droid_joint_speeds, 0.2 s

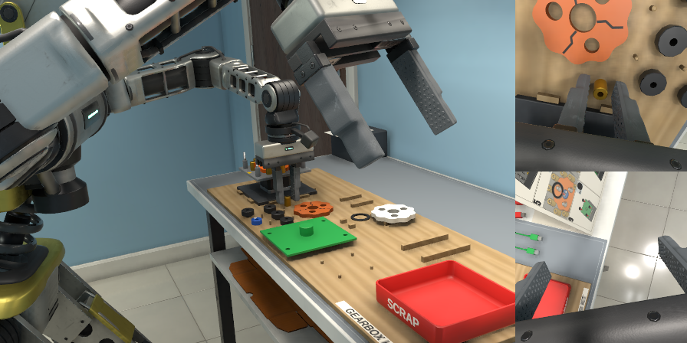R joints 126 70 -96 88 -110 102 -123, 470 -514 289, 37 -41 -83, -74 -67 0, 110. L joints 98 33 -104 99 95 -80 -9, 450 123 31, 0 0 -100, -96 -28 0, 24. Torso joints 302. Base. Camera 328 -906 378, 6 96 -27, 99 -8 -8

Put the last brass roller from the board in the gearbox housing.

[0.00, 0.00, 0.00, 0.00, 0.00, 0.00, 0.00, 0.00, 0.00, 0.00, 0.00, 0.00, 0.00, 0.00, 0.00, 1.00, 0.000, 0.000, 0.000, 0.00]
